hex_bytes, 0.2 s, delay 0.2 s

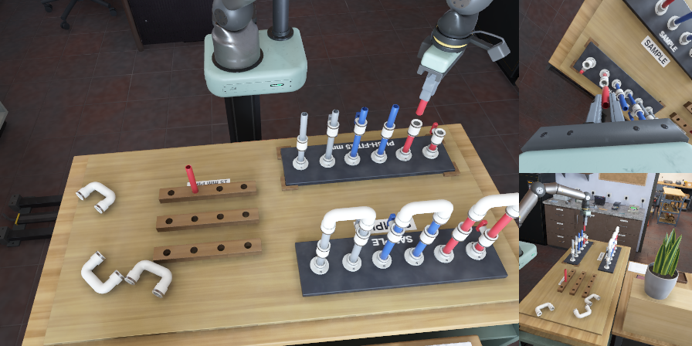R 344 562 632, 0 100 1, -65 0 -76, 13. Base. Camera 803, -3 80 60, 100 4 0

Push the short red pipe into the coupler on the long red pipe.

803807832800800800FFB800800800
